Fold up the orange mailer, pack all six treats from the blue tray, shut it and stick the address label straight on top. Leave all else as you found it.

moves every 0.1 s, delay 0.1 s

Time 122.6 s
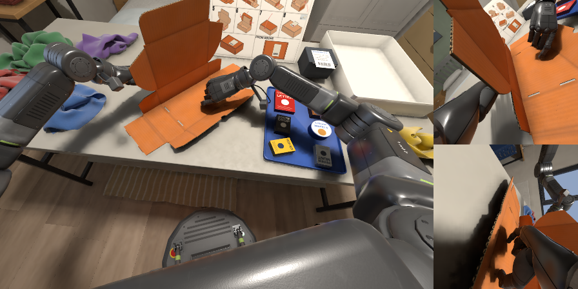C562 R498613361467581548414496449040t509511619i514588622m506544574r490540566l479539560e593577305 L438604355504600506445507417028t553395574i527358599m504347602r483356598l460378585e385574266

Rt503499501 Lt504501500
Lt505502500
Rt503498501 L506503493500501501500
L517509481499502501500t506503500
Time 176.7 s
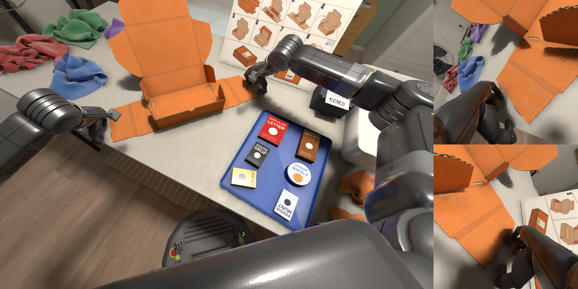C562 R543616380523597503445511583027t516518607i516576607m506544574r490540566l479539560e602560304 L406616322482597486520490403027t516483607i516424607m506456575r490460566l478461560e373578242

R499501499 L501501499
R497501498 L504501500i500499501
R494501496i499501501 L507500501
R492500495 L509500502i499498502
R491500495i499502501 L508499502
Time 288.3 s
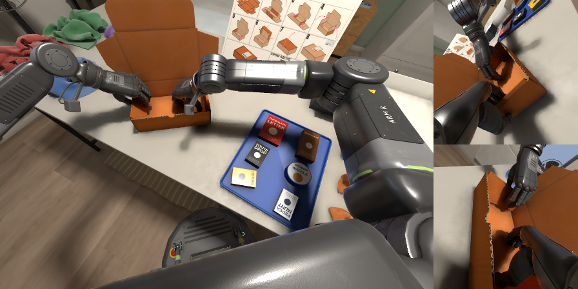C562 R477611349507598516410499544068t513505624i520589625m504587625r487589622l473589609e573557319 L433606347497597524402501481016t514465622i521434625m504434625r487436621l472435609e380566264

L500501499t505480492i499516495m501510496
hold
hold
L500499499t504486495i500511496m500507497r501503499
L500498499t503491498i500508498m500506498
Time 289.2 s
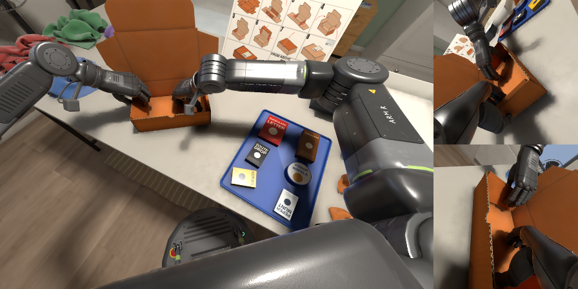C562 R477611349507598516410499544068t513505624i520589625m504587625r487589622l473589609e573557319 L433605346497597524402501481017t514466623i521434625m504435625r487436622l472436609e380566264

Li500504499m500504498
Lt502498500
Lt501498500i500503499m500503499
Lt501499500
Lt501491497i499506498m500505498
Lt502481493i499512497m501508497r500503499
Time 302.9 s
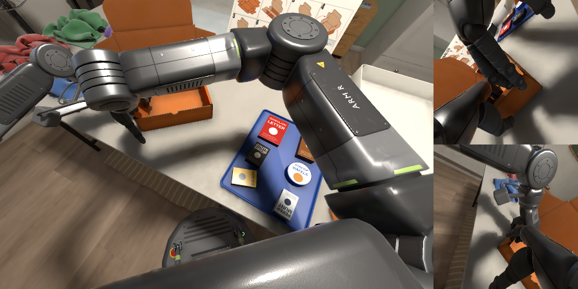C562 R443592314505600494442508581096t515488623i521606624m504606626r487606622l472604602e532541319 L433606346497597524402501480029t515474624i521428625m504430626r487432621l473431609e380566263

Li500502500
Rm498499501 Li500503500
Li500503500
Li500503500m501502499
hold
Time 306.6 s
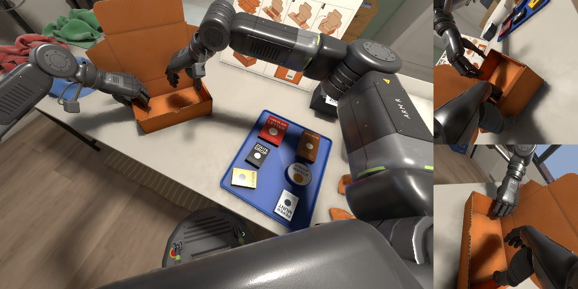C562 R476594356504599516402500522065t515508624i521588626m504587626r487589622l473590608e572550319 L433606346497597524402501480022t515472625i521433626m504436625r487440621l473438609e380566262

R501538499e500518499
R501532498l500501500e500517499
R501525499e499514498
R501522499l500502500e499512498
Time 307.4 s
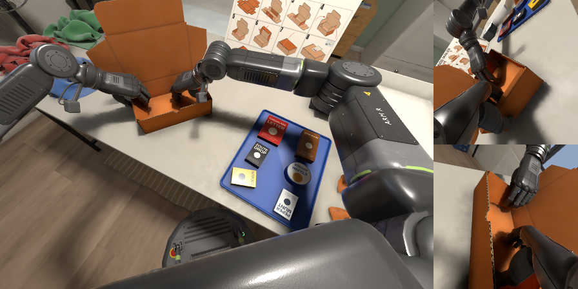C562 R475611357502598518402498521066t514506624i520586625m504588626r487589622l473589609e572559319 L433606347497597524402501480023t515472625i521433626m504436625r487440621l473438609e380567263

R503511500i501504500
Ri501505500 L500499499500498500500t501492499i500505499m500501500
Rt501500500 L500499499500494500500t502482495i499510497m500504498
Ri502506500 L499499498500491501500t503472490i499516495m500507497
Rt501500500 L500498498500491501500t503472488i499515494
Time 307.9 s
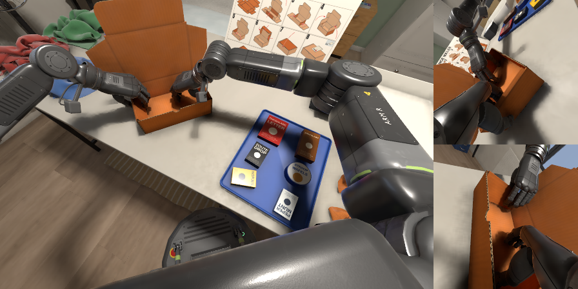C562 R475611357502598517402498521066t515505624i520586625m504588626r487589622l473589609e571559319 L433606346496597524403501477017t515469624i521436625m504437625r487440621l473438609e380566263

Ri502507500 L502497498500491500500t504475489i500513495m500505498r500501500l499501500
Ri501508500 L503497498500490500500t505477490i500513495r500502500
L503496498500492500500m500505499
Ri501509500 L502496498t506477490m500506498r500502500l500501500
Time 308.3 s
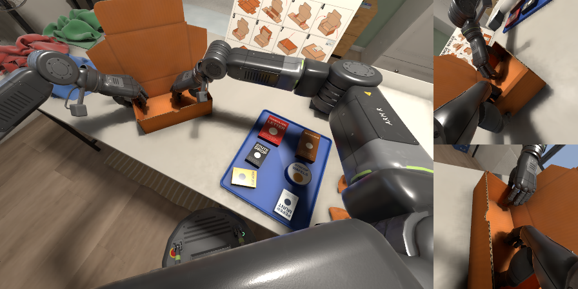C562 R476611357502598517402498521067t515505624i521585625m504588626r487589622l473589609e572559319 L432607346492597522407500464007t513463622i521440624m504441623r487441621l472439609e378566260

Li499513496m500507498r501504499l500502500
Ri501510500
Rt501500501 Lt507476490i499513495m500508497r500504498
Ri501510499
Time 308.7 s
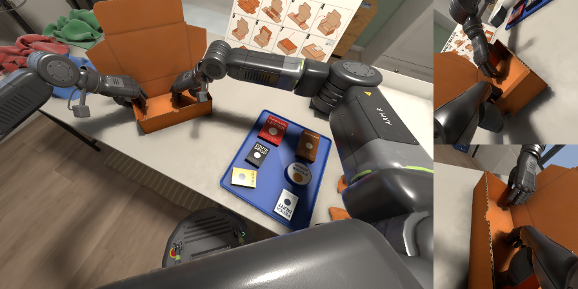C562 R476611356502598517402498521066t515506624i521586625m504588626r487589622l473589609e572559319 L432607345491597522408500460006t513462622i522441624m504441624r488442622l472441609e378566260

Ri501510499 Lt507475489i498514495l500502500
Rt501501500i500505499
Rt501507500i499497501m500498500
Rt501513500i499493501m500497500
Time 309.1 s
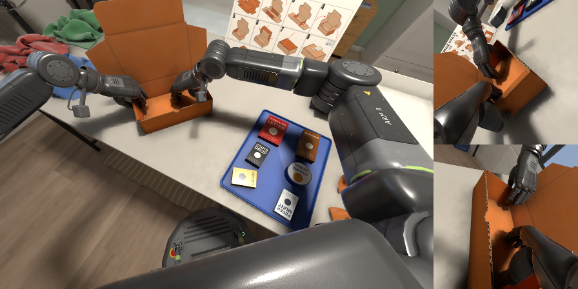C562 R476611357503598517402499521071t515505625i522593625m504588626r487589622l473589609e571559319 L432607345491597522408500461005t513462623i520442624m504442624r487442621l472442609e378566260

Rt501517499i499490501m500496499
Rt501515500i500491501 Lt507481493i500509497m501506498r501502499
Rt501512500 Lt507486495i500507497m501505498r501501500
Rt502505500i500491500m500501500 Lt507489497i500505498m500504499
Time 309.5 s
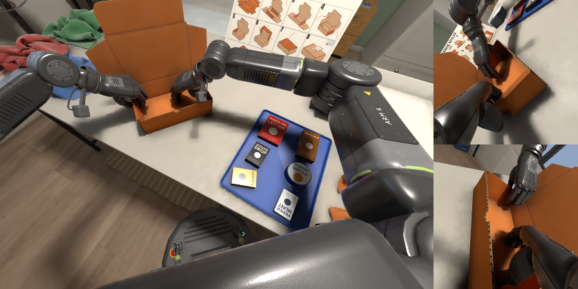C562 R476611356503598517402499521065t514509624i521593625m504585625r487589622l473589609e571559319 L432607345491597522408500461005t513463623i520442625m504442624r487442621l472443609e378566260

Rt502502500i500493500 Lt506491497i500504498
Rt502501500i500494500m500502500 Lt505492498i500504499m500503499r500501500
Rt502500500 Lt504493498i500503499
Rt502499500i500496500m500502500 Lt503494498
Li500503499
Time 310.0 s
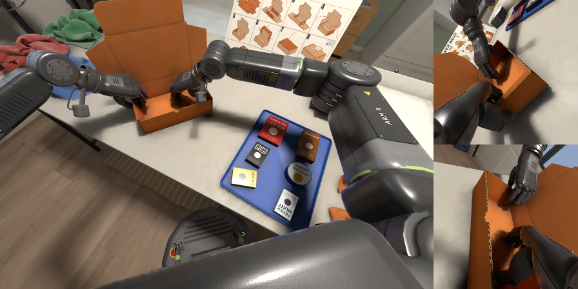C562 R475611356503598517402499521065t513509624i521591625m504587625r487589622l473589609e571559319 L432606345491597522408501461008t516465624i520441625m504442625r488442622l472443609e378566260

Rt502498501 Lt502495498i500502499
Ri500497501 Lt502492498i500504499
Lt502483494i500509497m500506497r500502499
Rt502497500 Lt503473489i500514495m500509496r500504499
Lm500509495
Lt504474489i499514495m501510495r500504499l500501500
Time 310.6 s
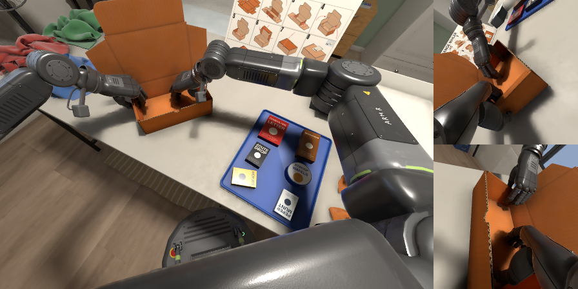C562 R475611356503598517402499521065t513509624i521591625m504587625r487589622l473589609e571559319 L432606345491597522408500461004t516462623i521443624m504443624r488443622l472443609e378566260

Lm501510495r500504498
hold
hold
R505497499 Lt503476490i499512495
R505482499t502493501i500502501m500505501r500504500l499505498 Lt503479492i499510496m500508496r501503499
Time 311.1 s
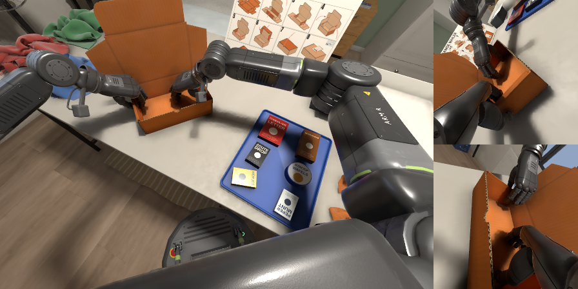C562 R475611356503598517402499521065t513509624i521591625m504587625r487589622l473589609e572559319 L432606345491597522408500461004t516462624i521443625m505443624r487443621l472443610e378566260

R502464500t501486500i500509500m500513501r500510500l500507497 Lt502482492i500509496r501502499
R500453498t500483498i500512499m500517500r500514500l500511495 L500499498t502484494l500501499
R499449495t500487498i500508499m500513499e498473502 Lt501486494i500509496m500507496
R498451490499502500500i500505499r500508499 Lt501487495i499509497r500501500
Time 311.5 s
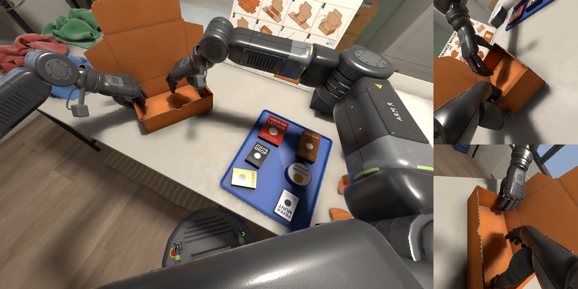C562 R476597355504599517402500521094t515493624i521601625m504602626r487601622l473595607e572554319 L432606344491597522408500461004t517462623i521442625m504443624r488444621l472444609e377565259

R495464475495508499500i500504499l499506497 Lt500487495i499508497
R493480458492513498500t500499500m500501500l499506497 Lt500487496
R492489449491515497500r500501500l499506497 Lt500488496
R492489447490516497500l499505497e488485502
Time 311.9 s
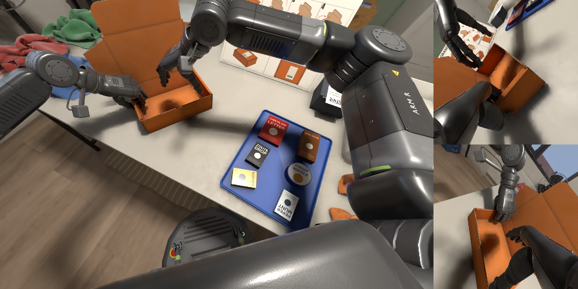C562 R474585343507599509406504533096t515488623i521605624m504606625r487606621l473600605e571545319 L432606345491597522408500461004t516462624i520442625m504443624r488444621l472445609e377566259

R490491449490516498500e484484502
R485493452492516498500 Lm501506497
R472500462495515499500 Lt500488496i500507498
R459506470498516500500
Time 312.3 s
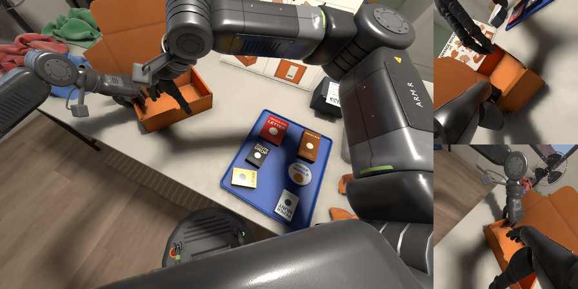C562 R468581323510599495416511553096t515488623i521605624m504606625r487607621l473601604e565538320 L432606344491597522408500461005t516462624i520442625m504443624r488444621l472445609e377565259

R452511475499516500500
R455510477500515500500e444496495
R472506485500509500500
R491501494
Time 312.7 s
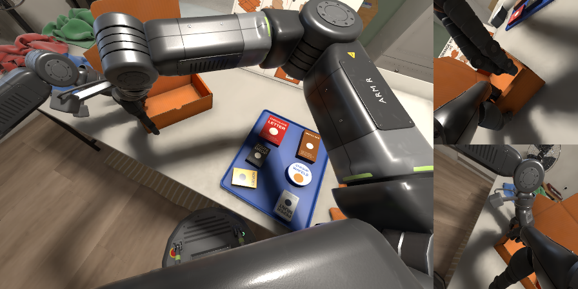C562 R450586313510599492429513569096t515488623i521605624m504606625r487607621l473601604e543537320 L432606345491597522408500461005t516462624i521442625m505443624r488444621l472445609e378566259

R501499500500501501500
R502499500
hold
Lt499488496
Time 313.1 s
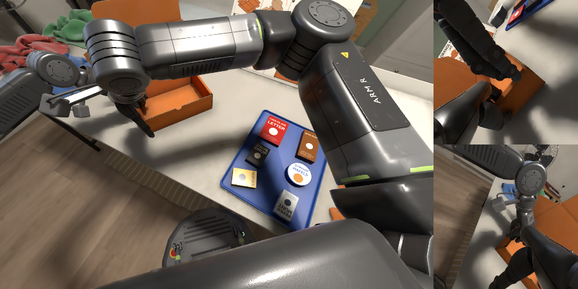C562 R449586313509599492430512570096t515488623i521605624m504606625r487607621l473601604e539536320 L432606345491597522408500461005t516462624i521442625m505443624r488444621l472445609e378566259

hold
hold
L501500499
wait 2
R508506502500495500500
R513512503500490500500 Lt498489496m500507496
R512514503500492500500 L501500499
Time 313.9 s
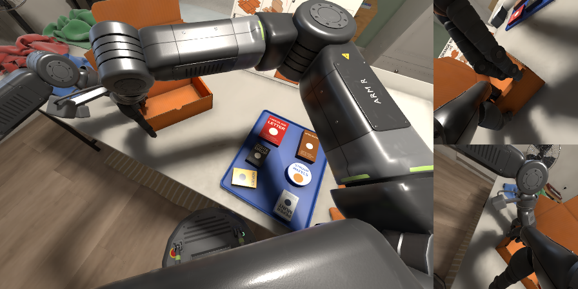C562 R450587313509599492428512568096t515488623i521605624m504606625r487607621l473601604e541537320 L432607345491597522408501461004t516462624i521442625m505443624r488444621l472445609e378566259

R505511501
R502509500
R502510499m500501501
R503511500
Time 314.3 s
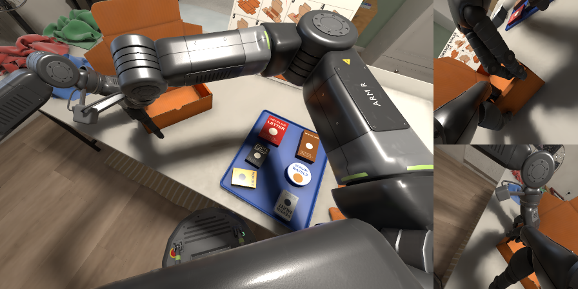C562 R452591314509599494423511563096t515488623i521605624m504605624r487607621l473601604e544540321 L432607345491597522408500460004t515462624i521442625m504444624r488444621l472445609e377566259

R503513500
hold
Rm500503502
Rm500504502
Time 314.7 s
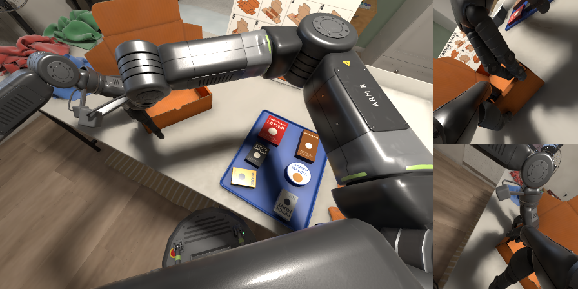C562 R452592315506600496423508563096t515488623i521605624m504604624r487607621l473601604e545541322 L432607345491597522408500460004t515462624i521442625m504444624r488444621l472445609e377566260

hold
Rm500505502
Rm500506502
hold
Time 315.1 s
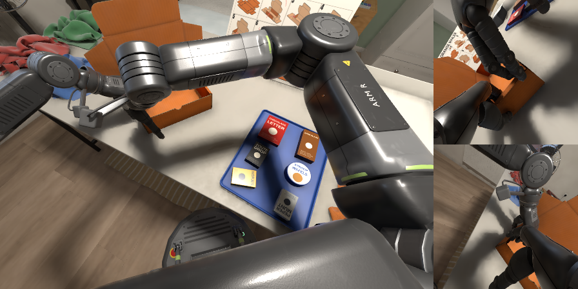C562 R452592315506600496423507563096t515488623i521605624m504604625r487607621l473601604e545541322 L432607345491597522408500460004t515462624i521442625m504444624r488444621l472445609e377566260

Rm499507501
hold
Rm499508501
hold
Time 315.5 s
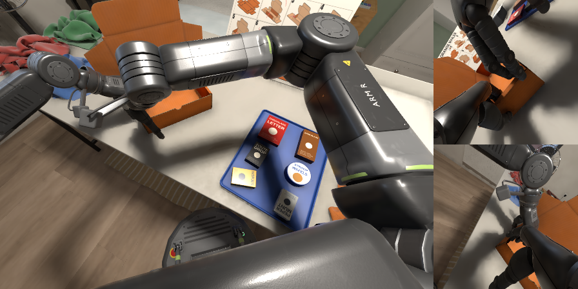C562 R452592315506600496423507563096t515488623i521605624m504604625r487607621l473601604e545541322 L432607345491597522408500460004t515462624i521442625m504443624r488444621l472445609e377566260

R503512500
Rm500509500 Lt501489496
hold
Rm500510499
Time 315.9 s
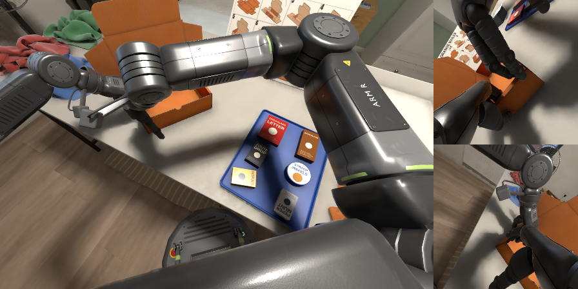C562 R452592315506600496423507563096t515488623i521605624m504604626r487607621l473601604e545541322 L432607345491597522408500460005t515462623i521442625m504443624r488444621l472445609e377566260

hold
Rm500510499 Lt501490497
Rm500510499 Lt500495499i500503499m500503499
Lt500501500i500499500m500499500r500499500
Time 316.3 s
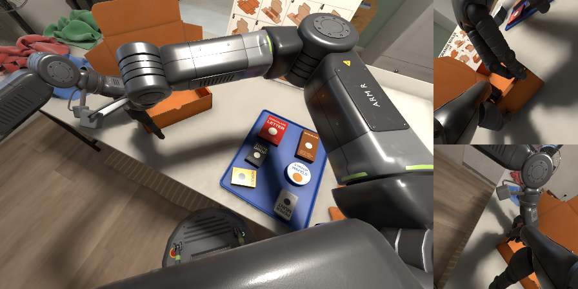C562 R452592315506600496423507563096t515488623i521605624m504605626r487607621l473601604e545541322 L432607345491597522408500461005t515463624i521442625m504443624r488444621l472445609e377566260

Rm500511499 Ll500499500
Lt500501500i500498500m500498500r500498500l500498500
Lt500502500i500498500m500498500r500497500l500497500
Lt500503500i500497500m500497500r500496500l500496500
Lt501510500i500491500m500490501r500488500l499488501
Rm500511498 Lt501512500i500490500m500489501r500488500l500486501
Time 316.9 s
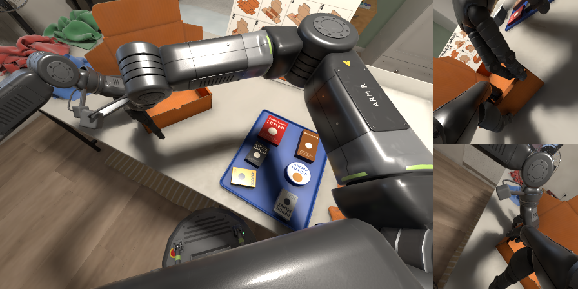C562 R452592315506600496423507563096t515488623i521605624m504606626r487607621l473601604e545542322 L432607345491597522408500461011t514466624i521439625m504440624r488441621l472442609e377566260

Li500492500m500491501r500490500l500488500
Ll501493500
Rm500511499 Lm500498500l500497500
hold
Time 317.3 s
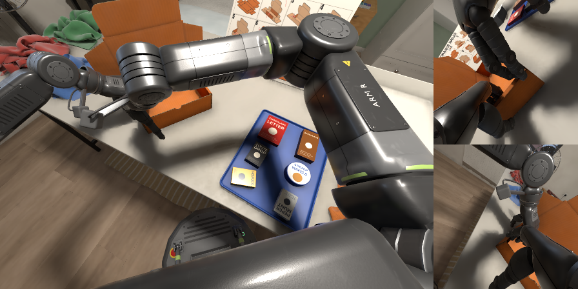C562 R452592315506600496423507563096t515488623i521605624m504606625r487607621l473601604e545542322 L432607345491597522408500461033t515477624i521429625m504429625r488428621l472427609e377566260

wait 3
Rm500512500
hold
L500500501
L499501502
hold
hold
R501509501t500501500i500499500m500510498r500499500l499501500
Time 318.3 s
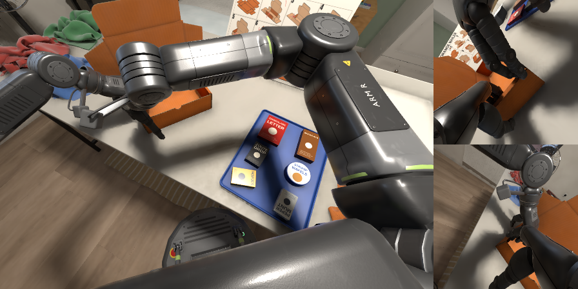C562 R452592315506600496423507563096t515488623i521605624m504606626r487607621l473601604e545542322 L431607345491597522408500461034t515478624i521429625m504428625r488428621l472426609e377566260

R501500501t500506501i500491501m500497499r500494500l500496502
R503489502496499496500t500508502i500493502m500496500l500496502
R514480509497497497500t500510503i500491502m499494501r500492500
R529474515498494499500t500520503i500487501m500491500
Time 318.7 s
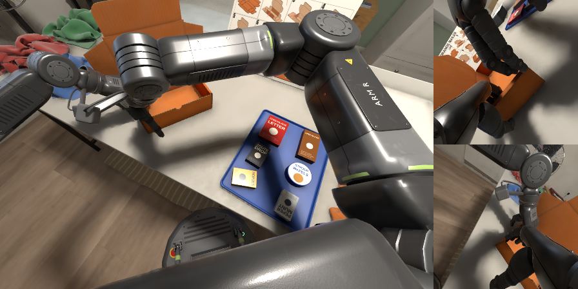C562 R453591314509599494423511563094t515493624i521599625m504605625r487602621l472598605e545540321 L432607345491597522408500461034t515478624i521429625m504428625r488428621l472426609e378566259

R542475520499491500500t501530502i500482501m500490500e544490499
R546478526500491500500t500497498i500503499m500498500
R542482534501493502500t500489498i500507499m500499500
R536487541502495505500t499483498i500511499m500501500
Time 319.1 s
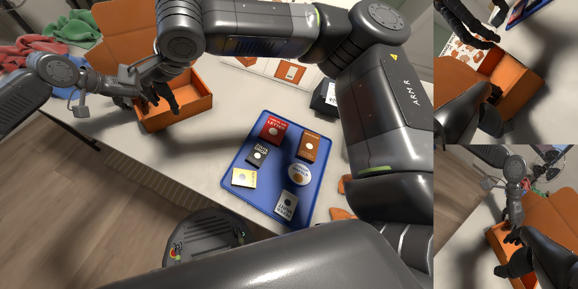C562 R469580324510599495416511553068t515510626i521589626m504596626r487597622l473597606e561537321 L432607345491597522408500461034t515478624i521429625m504428625r488428621l472426609e377566259

R532490545504496507500
R530491544505497507500t500497499
R520494528
R508498511501500502500 L501499499
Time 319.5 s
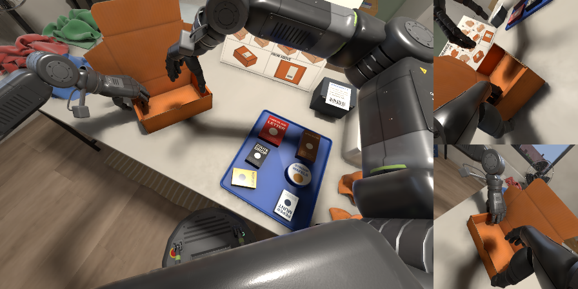C562 R482576342501600500413501549082t515499625i521596626m504596626r487597622l473597606e578541317 L432607345491597522408500461034t515478624i521429625m504428625r488428621l472426609e377566259

Rt500499500
hold
hold
hold
R501499499 L501489499t500504500i500496500m500497500r500497500l500497500
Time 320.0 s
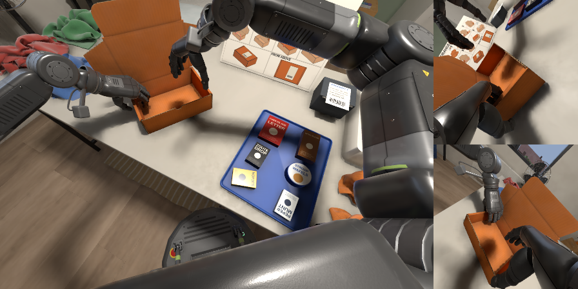C562 R482576344500600500413500549083t515497625i521596626m504596626r487597622l473597606e580542317 L432607345491597522408500461034t515478624i521429625m504428625r488428621l472426609e378566259

L501478499
L500467498m500497500e498484503
L499463496
L496459492
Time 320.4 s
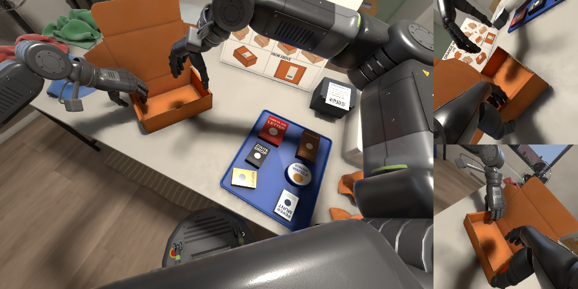C562 R482576343500600500413500549083t515497625i521596626m504596626r487597622l473597606e580541317 L432600345491597522408501461041t515481624i521425625m504425625r488425621l472423609e377563259

L493457487
L487459477
L482464471
L486478478
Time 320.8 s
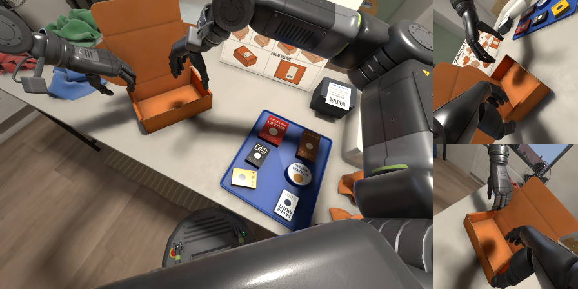C562 R482576343500600500413500549083t515497625i521596626m504596626r487597622l473597606e580541317 L428583339491597522408500461042t515482624i521425625m504425625r488425621l472423609e374556256

L495491490
hold
hold
L501499500
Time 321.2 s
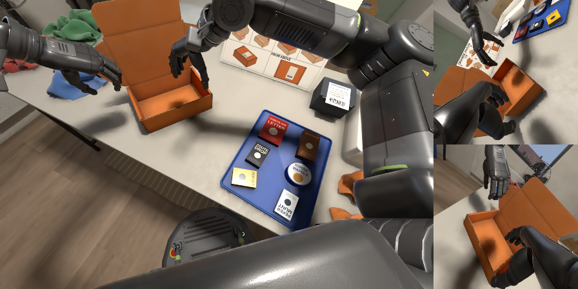C562 R482576344500600500413500549083t515497625i521596626m504596626r487597622l473597606e580542317 L425577334491597522408501461042t515482624i521425625m504425625r488425621l472423609e371554252

B498503498
B493510493
B485521485
B477532477
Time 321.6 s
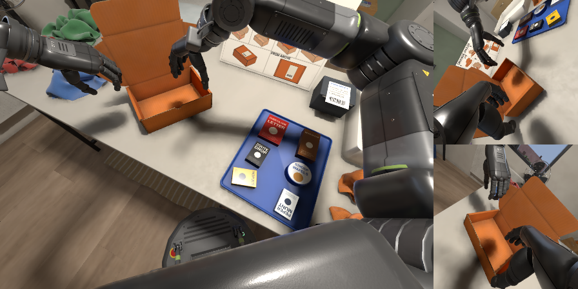C562 R482576343500600500413500549083t515497625i521596626m504596626r487597622l473597606e579541316 L425577334491597522408500461042t515482624i521425625m504425625r488425621l472423609e371553251

B471542471
B467549467
B465552464
B464552463
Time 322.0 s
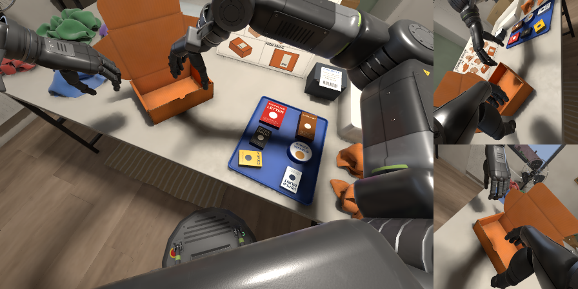C562 R482576343500600500413500549083t515497625i521596626m504596626r487597622l473597606e579541317 L424577333491597522408500460042t515482624i521425625m504425625r488425621l472423609e370554251

B466551464
B469547467
B473539472
B479529479
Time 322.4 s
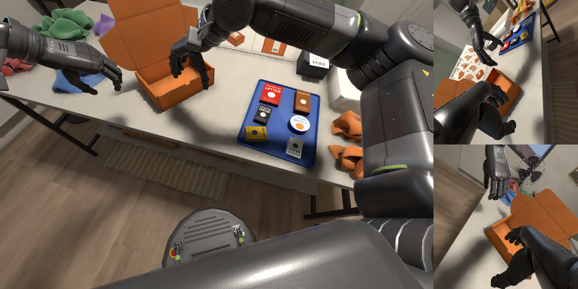C562 R482576344500600500413500549083t515497625i521596626m504596626r487597622l473597606e580542318 L425577334491597522408501461042t515482624i521425625m504425625r488425621l472423609e371554253

B487518487
hold
hold
hold
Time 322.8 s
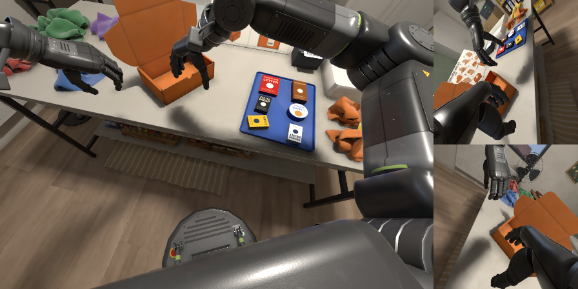C562 R483576344500600500413500549083t515497625i521596626m504596626r487597622l473597606e581542318 L425577335491597522408501461042t515482624i521425625m504425625r488425621l472423609e373554254

hold
hold
hold
hold
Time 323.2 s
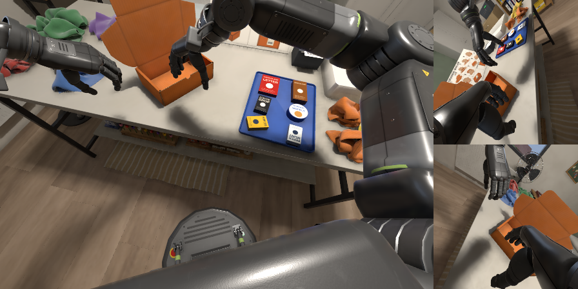C562 R482576343500600500413500549083t515497625i521596626m504596626r487597622l473597606e580541317 L425577334491597522408500460042t515482624i521425625m504425625r488425621l472423609e371554252

hold
hold
hold
R504499500t500499500i500502500m500502500r500501500l500501500
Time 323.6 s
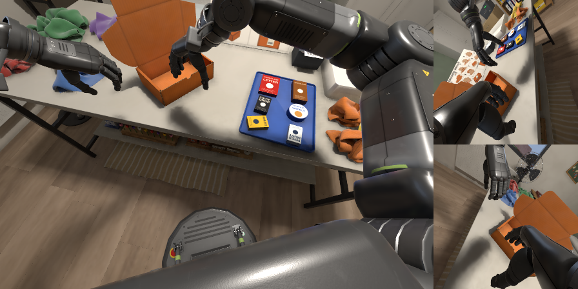C562 R482576344500600500413500549083t515497625i521596626m504596626r487597622l473597606e580541317 L425577334491597522408500461042t515482624i521425625m504425625r488425621l472423609e371554252

R520502509500498500500t500497500i500504500m500503500r500503500l500502499
R539505518500496500500m500503500
R550507524500496500500
R552506524500496500500
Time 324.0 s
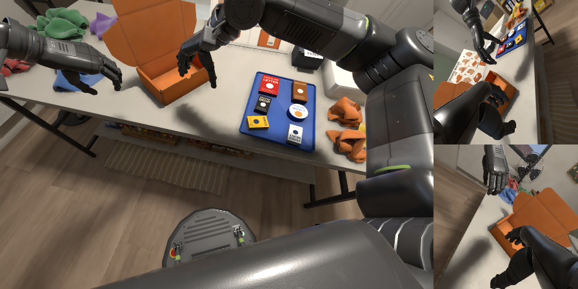C562 R490577347500600500412500547089t515495625i521600626m504599626r487599622l473598606e586544315 L425577334491597522408501461042t515482624i521425625m504425625r488425621l472423609e372554252

R550506524500496500500e528507485
R550506524500495500500e525505485
R549507523500495500500
R549507523500496500500
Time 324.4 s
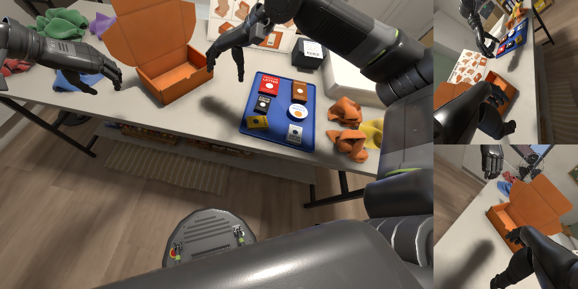C562 R510580357500600500409500542090t515494625i521600626m504599626r487600622l473598606e598547308 L425577334491597522408500461042t515482624i521425625m504425625r488425621l472423609e371554252

R550507524500496500500
R550506524500495499500
R549506524500495499500
R549506523500496500500e504501497
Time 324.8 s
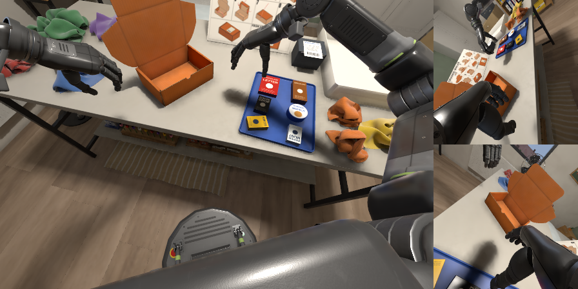C562 R528583366499600500407499537090t515494625i521600626m504599626r487600622l473598606e604550304 L425578334491597522408500461042t515482624i521425625m504425625r488425621l472423609e371554252

R550507524500496500500
R547508523500496499500
R535519517500496499500
R523528510
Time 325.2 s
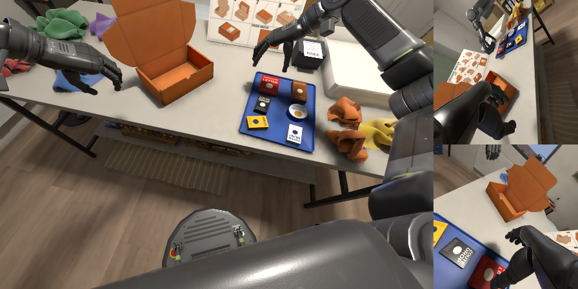C562 R549586376499600500405500531090t515494625i521600626m504599626r487600622l473598606e604551303 L425577334491597522408500461042t515482624i521425625m504425625r488425621l472423609e371554252

R511521504
R503507501501500500500
hold
hold
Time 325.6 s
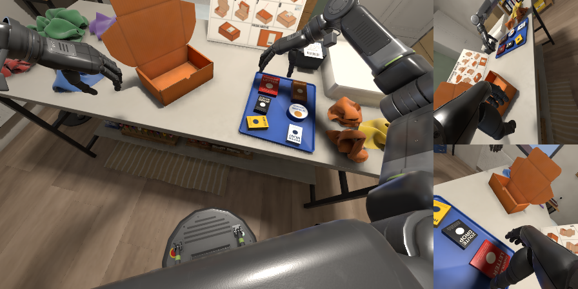C562 R557595380500600500404500528090t515494625i521600626m504599626r487600622l473598606e603554304 L425577334491597522408500461042t515482624i521425625m504425625r488425621l472423609e371554252

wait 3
R499498499
hold
hold
R499499498
hold
